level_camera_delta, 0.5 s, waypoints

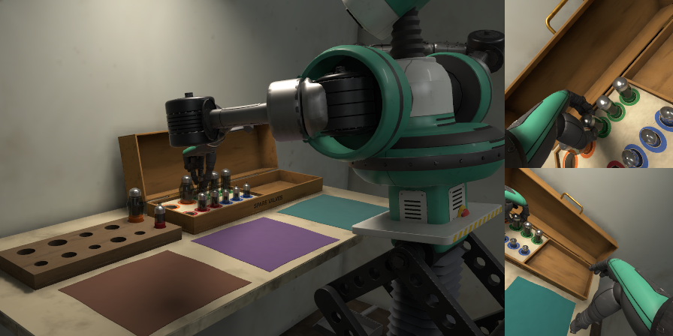R 215 170 1490, 0 100 0, -73 0 68, 96, tips 15 -12 123, 21 106 124, 4 106 125, -13 107 122, -28 104 102. L -135 338 1366, -5 100 2, 57 5 -82, 22, tips 15 -29 124, 24 -66 125, 6 -65 125, -10 -43 56, -22 -42 51. Base. Camera 1209, 0 21 98, 100 -2 0

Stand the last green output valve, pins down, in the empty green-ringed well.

R500500500 L500501500500500500496t500499500i499500500m500500500r500500500l501501501 B500500500
